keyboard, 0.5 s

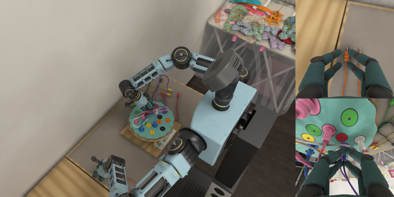R 19 1202 874, 54 84 11, -20 0 98, 0, tips 19 -2 131, 19 7 132, -19 5 132, -19 -11 132. L -238 1312 548, -46 87 20, 42 1 91, 14, tips 19 15 131, 19 -15 131, -19 -15 131, -19 15 131. Base. Camera 1360, 0 79 61, 100 0 0

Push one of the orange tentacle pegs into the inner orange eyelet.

R> a11 r2 s2 k2 j10 thumb 0 -9 6 index 0 13 11 middle 0 12 10 ring 0 -14 10 L> x1
